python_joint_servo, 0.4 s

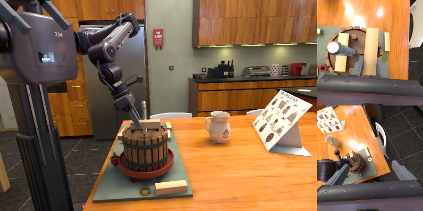R joints 5 113 34 132 -62 25 -32, 441 -226 1352, 55 29 -78, 20 -96 -21, 110. L joints 104 4 -120 94 -71 -12 27, 512 30 1033, 39 19 -90, 45 -89 1, 31. Torso joints 866. Base. Camera 854 -511 1265, -41 88 -25, 91 41 -3
right.servo_j([0.088, 1.971, 0.588, 2.296, -1.089, 0.428, -0.555])
right.gripper.move(0.110)
left.servo_j([1.812, 0.068, -2.088, 1.648, -1.246, -0.203, 0.466])
left.gripper.move(0.031)
torso.move(0.866)
base.move(0.000, 0.000, 0.000)

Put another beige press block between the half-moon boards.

right.servo_j([0.090, 1.966, 0.585, 2.295, -1.093, 0.428, -0.561])
left.servo_j([1.788, 0.073, -2.105, 1.684, -1.241, -0.247, 0.504])
left.gripper.move(0.000)
